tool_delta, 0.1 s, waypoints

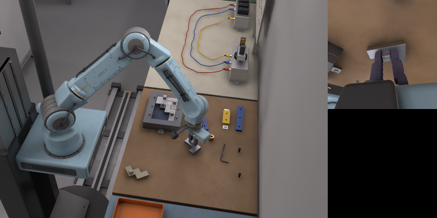R 138 1282 1122, 0 100 0, 71 0 -70, 15. Base. Camera 2163, 1 70 71, 100 -2 0

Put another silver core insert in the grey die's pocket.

R500490480500500517486 B500501500
